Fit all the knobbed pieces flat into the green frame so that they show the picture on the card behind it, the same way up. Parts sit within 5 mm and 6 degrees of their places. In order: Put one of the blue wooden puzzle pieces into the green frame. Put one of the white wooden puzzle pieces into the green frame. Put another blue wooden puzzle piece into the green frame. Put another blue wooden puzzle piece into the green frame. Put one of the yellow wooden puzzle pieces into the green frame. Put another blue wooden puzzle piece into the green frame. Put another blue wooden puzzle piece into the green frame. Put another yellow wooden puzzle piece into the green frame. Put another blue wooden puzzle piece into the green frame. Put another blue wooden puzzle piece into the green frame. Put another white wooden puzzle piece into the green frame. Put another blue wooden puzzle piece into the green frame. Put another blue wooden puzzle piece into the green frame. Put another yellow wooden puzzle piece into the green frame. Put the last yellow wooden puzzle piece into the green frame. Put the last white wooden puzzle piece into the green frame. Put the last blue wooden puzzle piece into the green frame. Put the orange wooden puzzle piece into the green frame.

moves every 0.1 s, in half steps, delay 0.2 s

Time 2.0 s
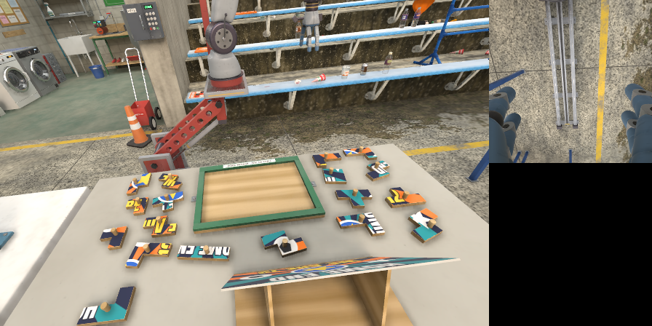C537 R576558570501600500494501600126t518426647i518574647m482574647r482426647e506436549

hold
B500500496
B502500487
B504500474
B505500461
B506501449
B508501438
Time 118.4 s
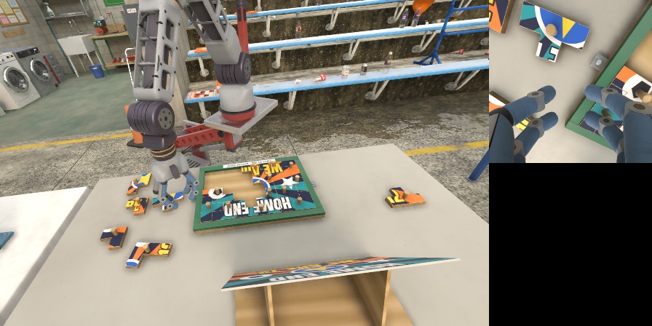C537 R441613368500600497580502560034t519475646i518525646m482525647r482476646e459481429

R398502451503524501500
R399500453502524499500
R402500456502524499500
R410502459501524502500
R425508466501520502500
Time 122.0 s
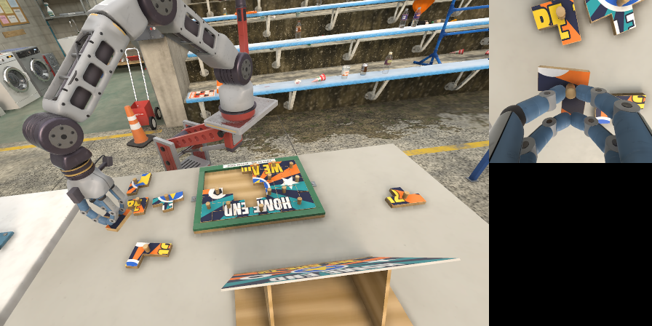C537 R399608352500600500599500483009t519488646i518513646m482505644r482493644e439496422

R548498547502580499500i500490496r500504498
R548500549502580499500
R550498549500580500500m500496498
R551500550500580500500
R553500550500580500500
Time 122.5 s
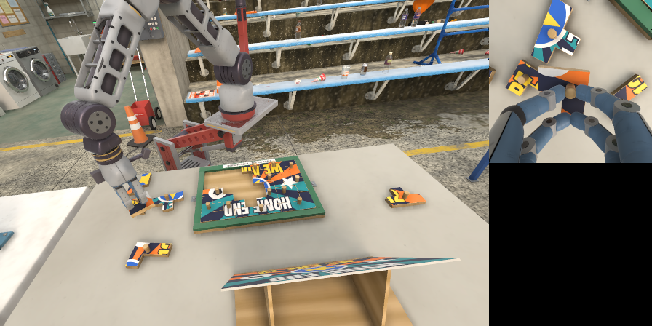C537 R411608364500600500564500423009t519488647i518513646m482506644r482493644e446486428

R554500552502580499500
R555500551502580499500
R558498552502580499500
R560498551503580501500t500508497i500489496m500495498r500505498
R560498551503580501500
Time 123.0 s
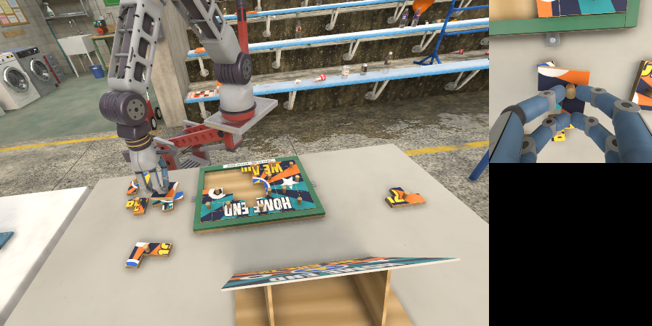C537 R425608376499600500499500400009t519488647i518513646m482506644r482493644e453477435

R562500550500580500500
R564500550500580500500
R565500547502580499500
R564500545502580499500
R560500540502578499500
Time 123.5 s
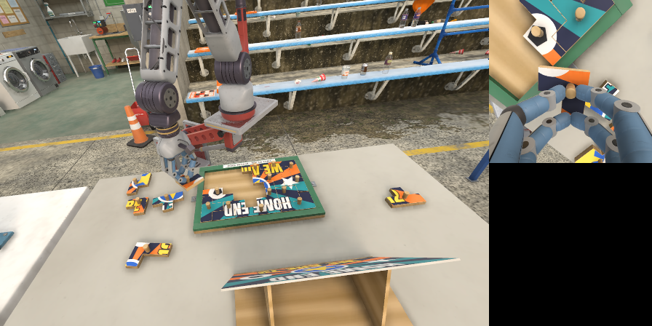C537 R439608388499600500439500420009t519488647i518513647m482506644r482493644e462470442

R550504531500566500500
R538510523500550500500t500507497i500490496m500496498r500504498
R527516517502528499500
R515522511502512499500
R506530504
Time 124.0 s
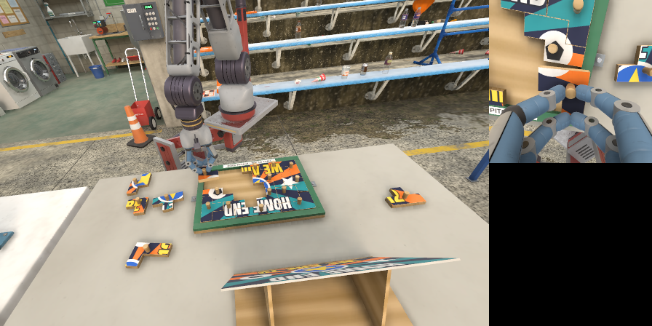C537 R455609399500600501403500476009t519488647i518513647m482506644r482493644e468466446

R503532501
R500522500
hold
hold
R500500500
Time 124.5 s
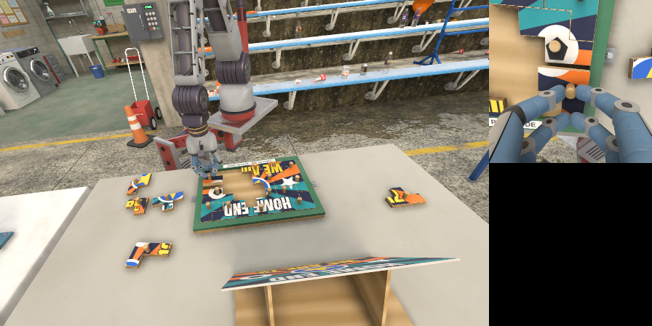C537 R457615400500600502402500481009t519488647i518513647m482506644r482493644e468469441

R500502500
R500508500497498503500
R500514500495494504500
R500518500
R500518500
R500516500
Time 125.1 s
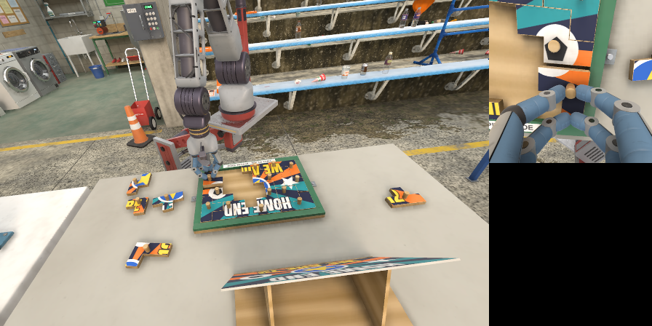C537 R457616400499600501402499480009t519488647i518513647m482506644r482493644e468470440

R500514500
R496510495
R493504492
hold
R498500496t500508497i500489496m500495498r500505498
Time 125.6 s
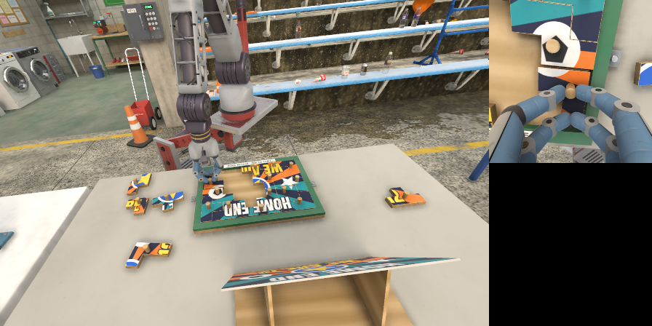C537 R457621400498600500402498478009t519488647i518513647m482506644r482493644e467472437

hold
Rm500494498r500506498
Rt500506498i500491497m500496499r500504499
R500502500t500502499i500497499m500499499r500501499
Rt500499500i500501500m500500499r500500499
R500504500m500501500r500499500
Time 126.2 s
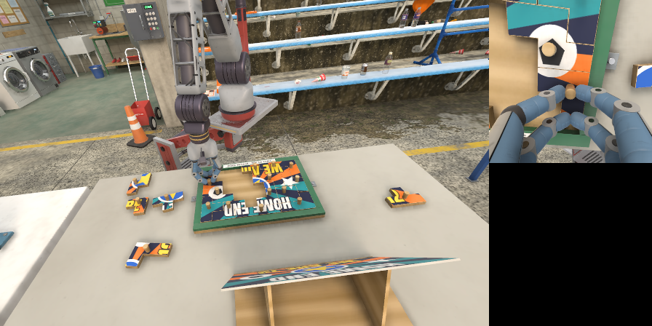C537 R456621399498600500402498478009t518488647i518513646m482506645r482493645e467472437

R500502500t500499500i500501500m500501500r500499500
R500498500i500501500m500501500r500499500
R500488500t500497500i500503500m500503500r500497500
R495472498t500494500i500506500m500509501r500492501
R488458496t500491500i500509500m500514502r500488502
